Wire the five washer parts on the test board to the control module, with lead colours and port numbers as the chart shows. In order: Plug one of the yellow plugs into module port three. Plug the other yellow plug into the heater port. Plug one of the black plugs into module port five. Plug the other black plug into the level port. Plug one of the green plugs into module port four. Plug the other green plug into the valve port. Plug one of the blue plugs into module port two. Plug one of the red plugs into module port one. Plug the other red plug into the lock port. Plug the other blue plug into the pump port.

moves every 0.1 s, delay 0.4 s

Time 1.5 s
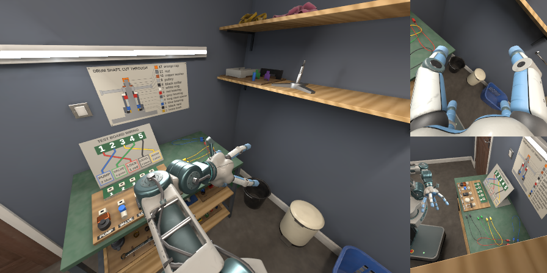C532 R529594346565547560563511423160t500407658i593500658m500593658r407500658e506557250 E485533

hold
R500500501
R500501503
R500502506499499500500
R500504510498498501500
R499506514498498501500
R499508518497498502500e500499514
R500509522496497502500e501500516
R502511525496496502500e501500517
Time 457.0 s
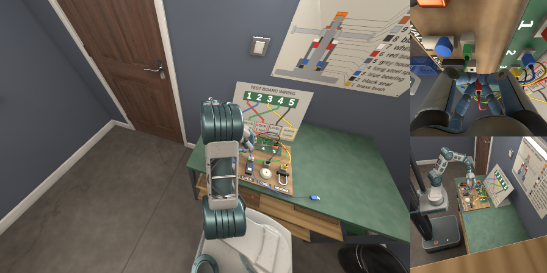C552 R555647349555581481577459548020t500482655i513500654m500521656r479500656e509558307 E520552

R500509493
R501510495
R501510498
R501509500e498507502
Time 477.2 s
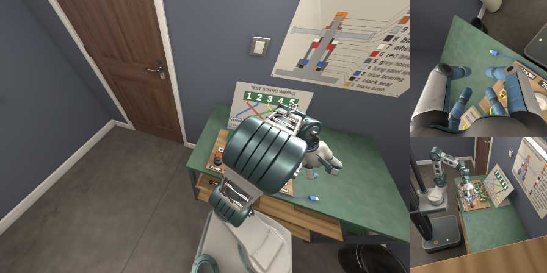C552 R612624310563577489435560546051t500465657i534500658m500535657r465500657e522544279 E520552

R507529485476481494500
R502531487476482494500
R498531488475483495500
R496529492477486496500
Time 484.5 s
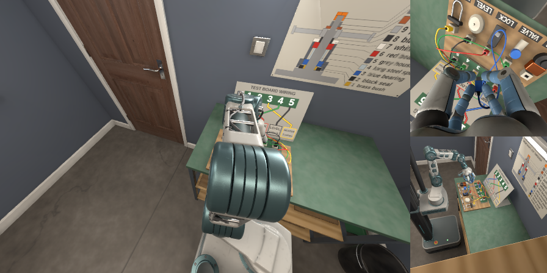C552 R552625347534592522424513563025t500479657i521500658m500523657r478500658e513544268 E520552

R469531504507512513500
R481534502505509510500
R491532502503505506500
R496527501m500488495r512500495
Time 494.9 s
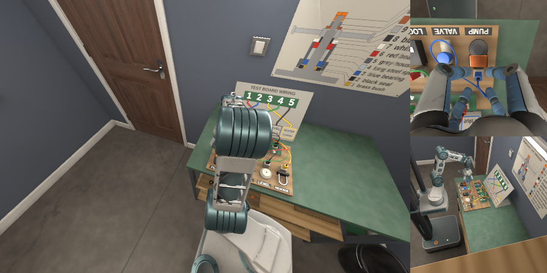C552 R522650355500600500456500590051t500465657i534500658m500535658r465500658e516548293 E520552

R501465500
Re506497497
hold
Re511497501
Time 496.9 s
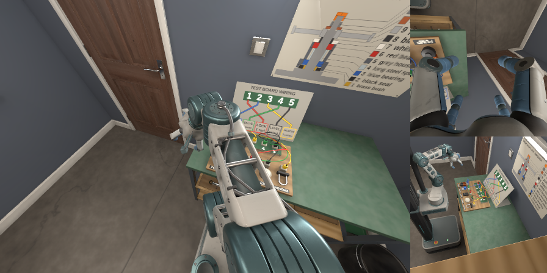C552 R484608343476587543462451578117t500432657i568500658m500568658r432500658e519549246 E520552

R458506502494494494500
R441509502492492493500
R436510503492491492500
R434511503491490492500
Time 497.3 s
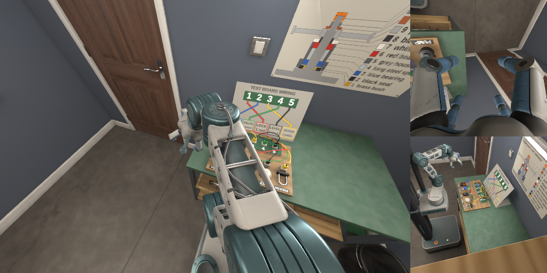C552 R483608342476587543462450578117t500432657i568500658m500568658r432500658e519549245 E520552

R432511503491489493500
R434511503491490494500
R438510502491490495500
R449509502493492496500
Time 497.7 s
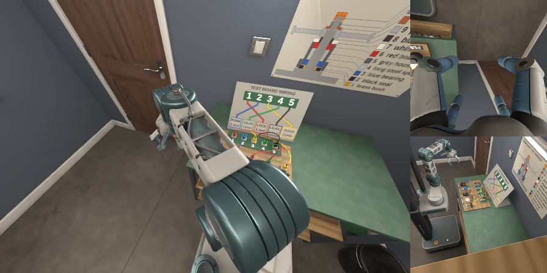C552 R461612343481593531450464578117t500432657i568500658m500568658r432500658e511544262 E520552

R463507503495494498500
R480503502497497500500
hold
hold
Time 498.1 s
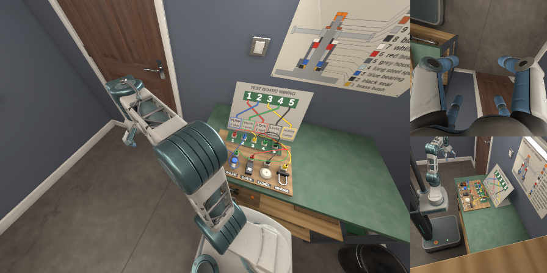C552 R433616343488598515435481574117t500432657i568500658m500568658r432500658e491550282 E520552

hold
hold
hold
hold
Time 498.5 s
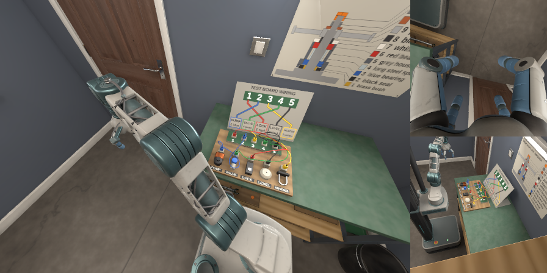C552 R423619344490599509431487571117t500432657i568500658m500568658r432500658e483556290 E520552

hold
hold
R500499500
R499499500
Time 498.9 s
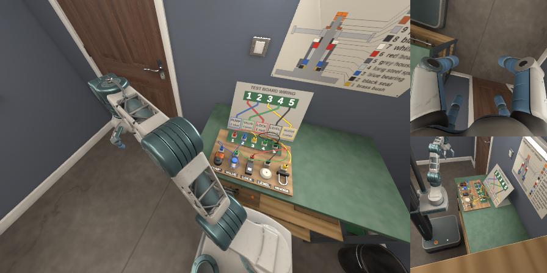C552 R423618344490599509431486571117t500432657i568500658m500568658r432500658e483556290 E520552

hold
hold
hold
hold
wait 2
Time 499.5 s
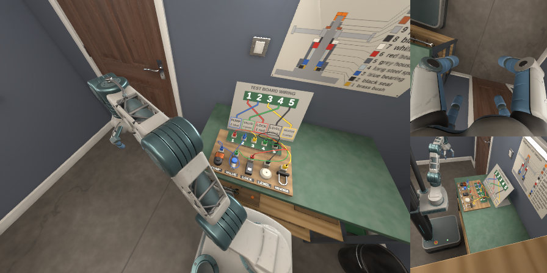C552 R423618344489599509431486571117t500432657i568500658m500568658r432500658e483556290 E520552

hold
hold
hold
hold
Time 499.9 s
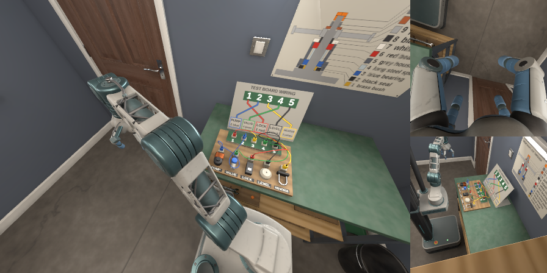C552 R423618344489599509431486571117t500432657i568500658m500568658r432500658e483556290 E520552

hold
hold
hold
hold
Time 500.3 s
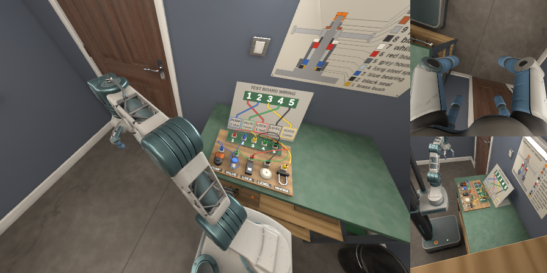C552 R423618344489599509431486571117t500432657i568500658m500568658r432500658e483556290 E520552

done
